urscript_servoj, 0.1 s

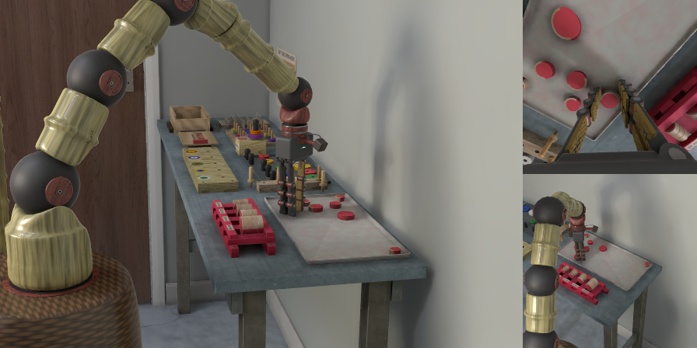R joints -11 32 6 91 -1 51 -100, 662 123 28, 0 -1 -100, -93 -37 0, 33. Torso joints 85. Base. Camera -275 -1408 600, 47 84 -27, 88 -48 1
servoj([-0.1950, 0.5607, 0.1020, 1.5878, -0.0112, 0.8832, -1.7439])
rq_move(191)
set_torso([0.085])
set_base([0.000, 0.000, 0.0000])

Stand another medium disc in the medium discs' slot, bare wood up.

servoj([-0.1949, 0.5557, 0.0979, 1.5849, -0.0112, 0.8951, -1.7439])
rq_move(203)
